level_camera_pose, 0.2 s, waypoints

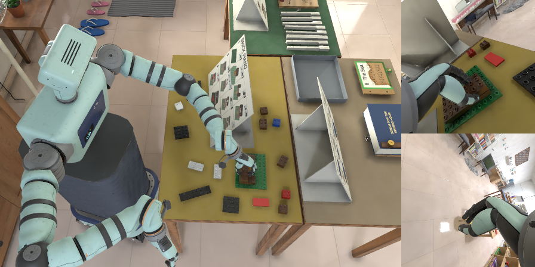R -103 1051 185, -16 98 -14, 65 0 -76, 13, tips 13 27 105, 17 52 105, 3 52 105. L 178 1188 528, -2 98 -21, -100 0 7, 27, tips 13 -19 104, 17 -59 105, 4 -59 105. Base. Camera 2014, 0 86 52, 100 0 0
R474763296484598486565500424013t500500500i500500500m500500500 L544797382498598479400500507027t500500500i500500500m500500500 B500500500

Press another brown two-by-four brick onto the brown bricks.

L545797382498598479400500507028t500501500i500499500m500499500
